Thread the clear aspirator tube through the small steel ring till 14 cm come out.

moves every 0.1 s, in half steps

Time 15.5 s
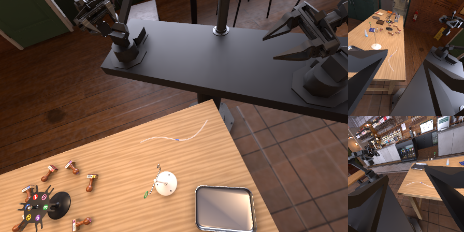C563 R433585376564513424424498435066 L548586338406530484482497598066

R500494500497500499500 L500490500499500503500
R501498496499498503500
R504504486502492506497
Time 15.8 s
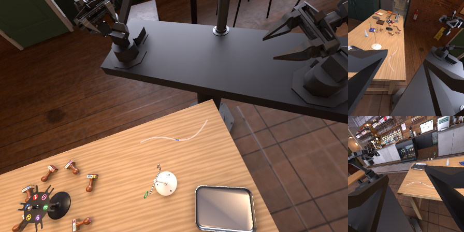C563 R433585376564513424424498435066 L548586338406530484482497598066

R509516476504482518500
R517528462503468533500
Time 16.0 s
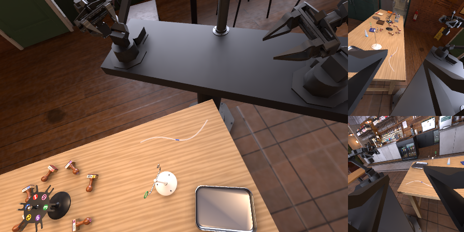C563 R434586375566516427426497432063 L548586338406530484482498598066

R520536455498456549500
R524542447493446560496
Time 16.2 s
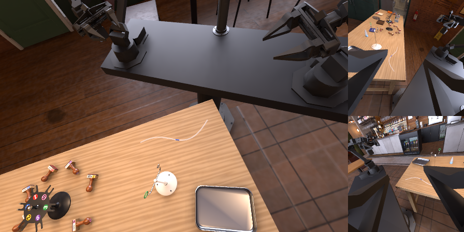C563 R435589371571524434435488425063 L548586338406530484482498598066

R525546445487438566500
R527548444481434568500
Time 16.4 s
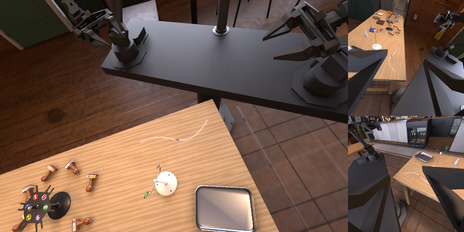C563 R437593367575536445450476417059 L548586338406530484482498598066

R528550446476430565500
R524550447473428562496
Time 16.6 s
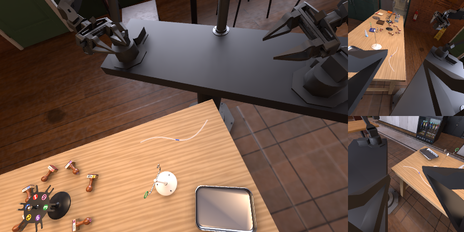C563 R438598363576547456472463411059 L548586338406530484482498598066

R521550446470428559500
R517550445469426557500
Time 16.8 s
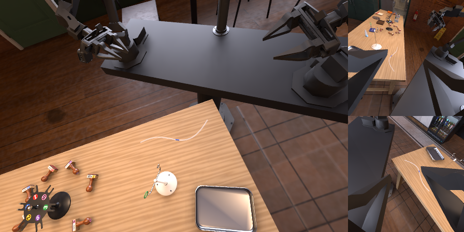C563 R440602359575557467497454411055 L548586338406530484482498598066

R519548445466424554500
R519546445465422552496
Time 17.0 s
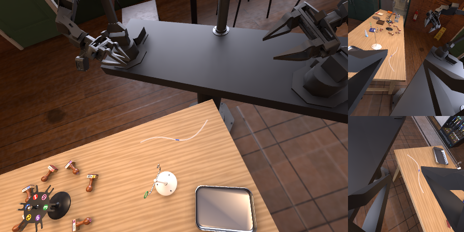C563 R441607355571566477522448418055 L548586338406530484482498598066

R519544445464422549500
R519542445465422546500
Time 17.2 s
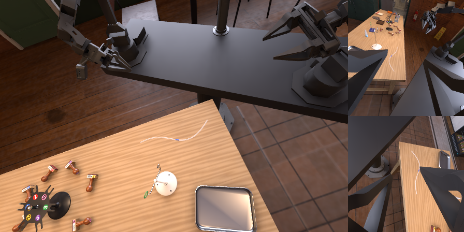C563 R442611351565574485546445430051 L548586338406530484482498598066

R519540445467420545500
R518540447466418543496
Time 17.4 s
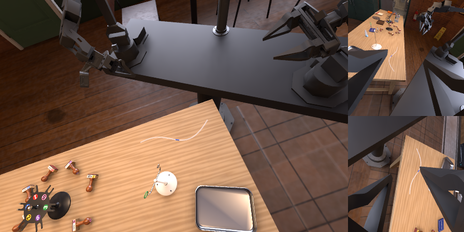C563 R443615347558581491566447447051 L548586338406530484482498598066

R518542447466416543500
R519544445468416541500
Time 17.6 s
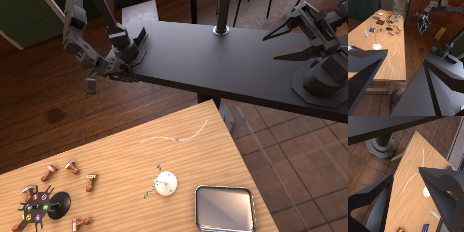C563 R444619343550587496582452469047 L548586338406530484482498598066

R519546445469416540500
R518546443473414539496
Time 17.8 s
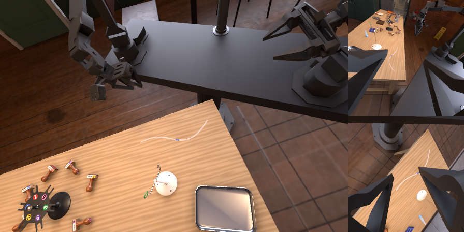C563 R446623339540592500591460493047 L548586338406530484482498598066

R518546441476414540500
R517546439478412539500
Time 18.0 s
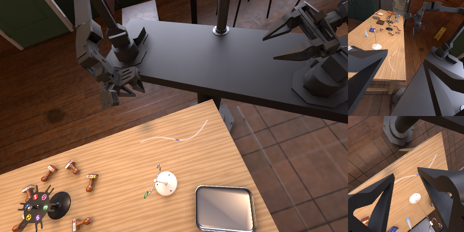C563 R447627335530595502594470518043 L548586338406530484482498598066

R517548439480412541500
R516548442482412540496
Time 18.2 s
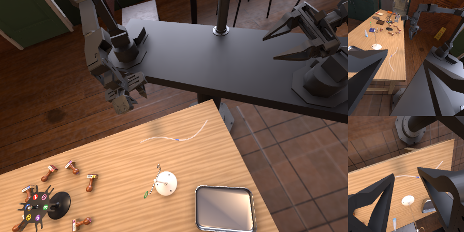C563 R448632330518598503589482542043 L548586338406530484482498598066

R514548442485412541500
R513548445488412540497
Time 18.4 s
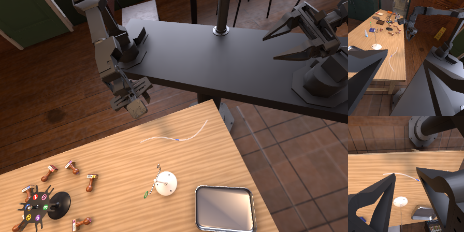C563 R448636326507600502578494563039 L548586338406530484482498598066

R512548443493412541500
R512548443495414542500
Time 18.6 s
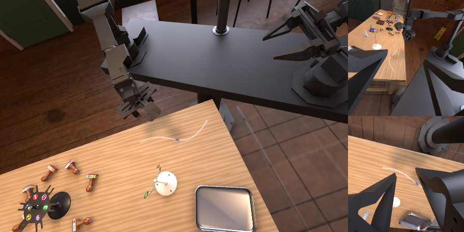C563 R449641322495600500560502580036 L548586338406530484482498598066

R510548444499414545500
R508548444501416546496
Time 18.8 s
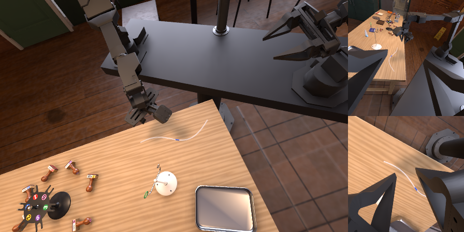C563 R450646318484599498539508592036 L548586338406530484482498598066

R507550447506416547500
R506550449510420547500
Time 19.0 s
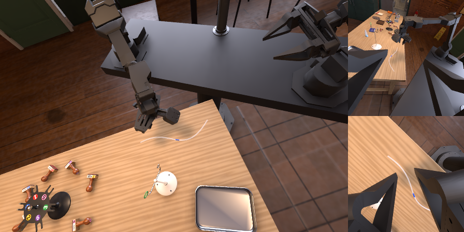C563 R450651314472596495515510598032 L548586338406530484482498598066

R503548454511428545500
R502544463512440540500
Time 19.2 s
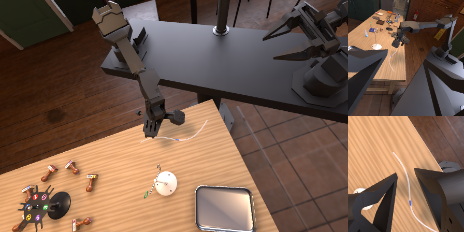C563 R450656310461592491492506600032 L548586338406530484482498598066

R499536473511454532500
R497524480508468523497
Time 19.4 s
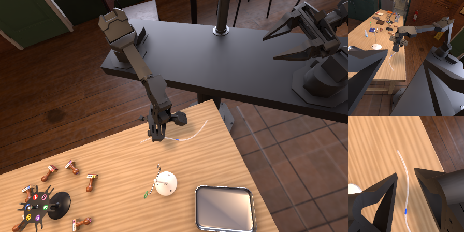C563 R449660308454588489478500597032 L548586338406530484482498598066

R497510486505480513497
R501498489
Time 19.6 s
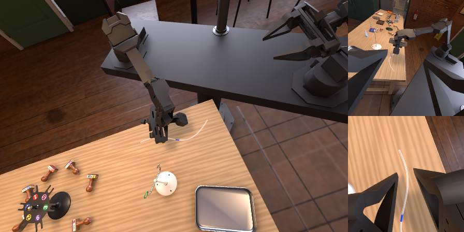C563 R449663308450586488471496596029 L548586338406530484482498598066

hold
R506486492496498501500
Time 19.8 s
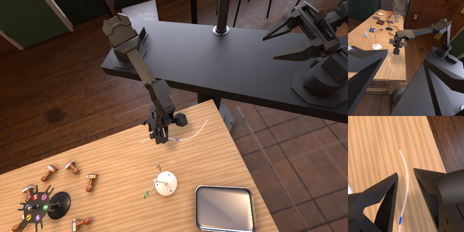C563 R449663308450586488470495595029 L548586338406530484482498598066

hold
hold
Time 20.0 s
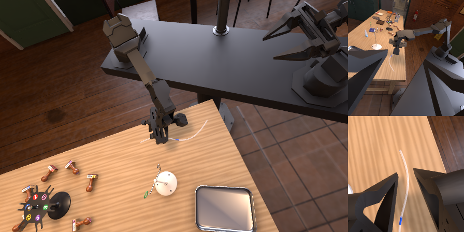C563 R449663307449585488470495595029 L548586338406530484482498598066

hold
R499482490493500498500
R491484486493500498494
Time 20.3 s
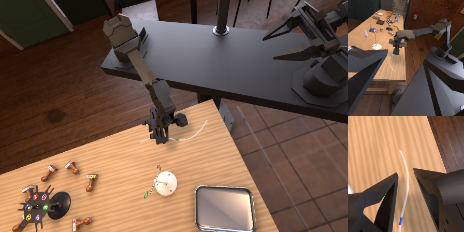C563 R449663307449585488470495595029 L548586338406530484482498598066

R480504486493498498500
R471526485496498501493
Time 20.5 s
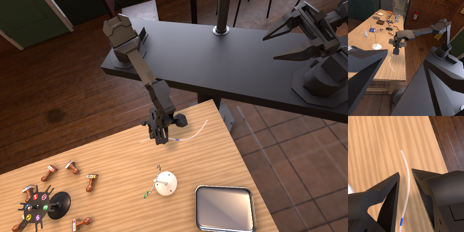C563 R448664307449585487469496595023 L548586338406530484482498598066

R473532488
R480532490496500501500
